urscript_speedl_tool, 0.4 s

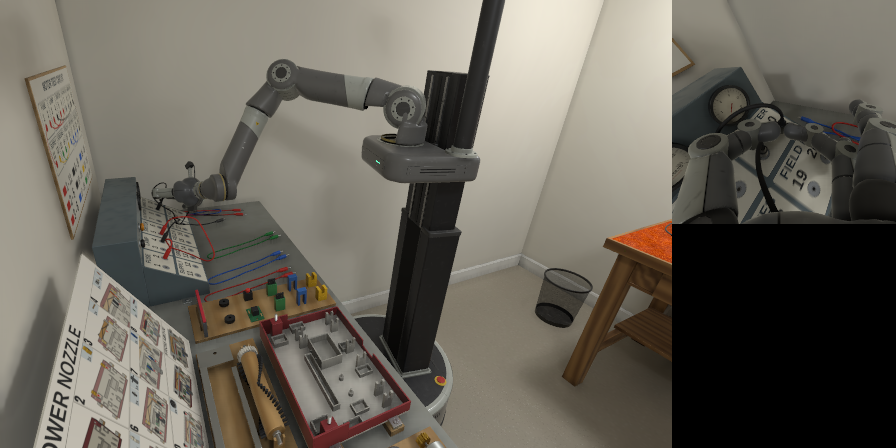R -580 484 1179, -87 31 38, 47 36 81, 3, tips 0 -17 159, 30 94 177, 0 10 161, -30 93 176. Base. Camera 609, 3 43 90, 100 -6 0

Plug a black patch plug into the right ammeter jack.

speedl(in_tool([0.015, -0.002, 0.019, 0.00, 0.00, 0.00]), a=5)
rq_move(255)
set_thumb([0.000, 0.000, 0.000])
set_index([0.000, 0.000, 0.000])
set_middle([0.000, 0.000, 0.000])
set_ring([0.000, 0.000, 0.000])
set_base([0.000, 0.000, 0.000])
